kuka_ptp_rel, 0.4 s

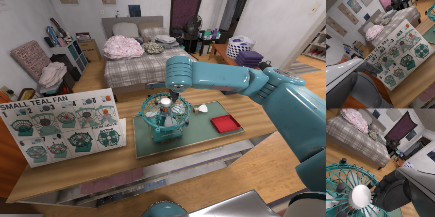R joints 92 35 -78 119 47 -111 99, 513 -164 226, 8 -4 -100, 89 -45 9, 7, tips 15 36 124, 24 60 125, 6 58 126. L joints -6 64 69 138 89 -111 24, 300 427 317, 0 0 -100, -100 0 0, 96, tips 15 12 123, 21 -106 124, 4 -106 125. Torso joints 273. Base. Head -14 46. Camera 160 -20 549, 68 -17 -72, -25 -97 0

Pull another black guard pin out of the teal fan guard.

R: PTP_REL {A1 -0.01, A2 0.00, A3 0.02, A4 0.05, A5 0.00, A6 -0.04, A7 0.02}
R: GRIP(20.1)
R: SET_thumb({thumb_x -0.2, thumb_y -9.2, thumb_z 0.2})
R: SET_index({index_x 0.1, index_y 7.5, index_z 0.2})
R: SET_middle({middle_x 0.0, middle_y 7.2, middle_z 0.5})
L: PTP_REL {A1 0.01, A2 -0.03, A3 0.05, A4 0.02, A5 0.02, A6 -0.04, A7 -0.01}
